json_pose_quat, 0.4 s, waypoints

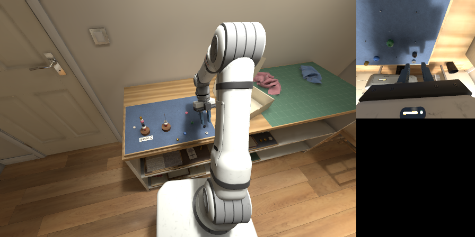R 457 -51 860, -49 -12 -86, 25 -97 -1, 30. Camera 0 143 1456, 63 -6 -77, -9 -100 0
{"arm": {"position": [0.457, -0.051, 0.860], "rotation": [0.030, 0.958, 0.124, -0.258], "gripper": 0.030}}

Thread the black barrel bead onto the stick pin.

{"arm": {"position": [0.455, -0.051, 0.819], "rotation": [0.035, 0.957, 0.123, -0.259]}}
